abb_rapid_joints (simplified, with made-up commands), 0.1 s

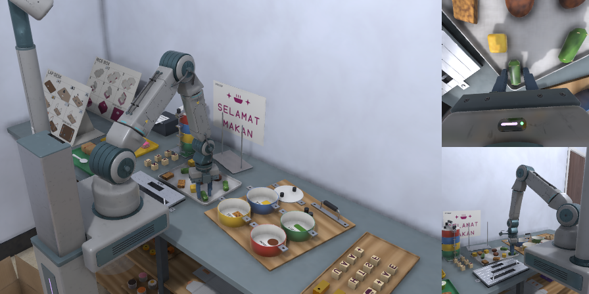R joints -6 48 -3 120 11 12 -69, 477 24 26, 0 0 -100, 88 -48 0, 34. Torso joints 607. Base. Camera -634 -1107 1091, 64 60 -47, 69 -73 1
MoveAbsJ [-6.0,47.9,-3.2,120.1,11.2,12.4,-68.5], v10, fine, tool0;
g_MoveTo 33.6;
Set_torso [606.5];
Set_base [0.0,0.0,0.0];

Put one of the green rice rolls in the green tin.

MoveAbsJ [-5.8,48.5,-3.0,119.9,11.1,11.8,-68.6], v50, fine, tool0;
Set_base [-0.1,0.0,0.0];
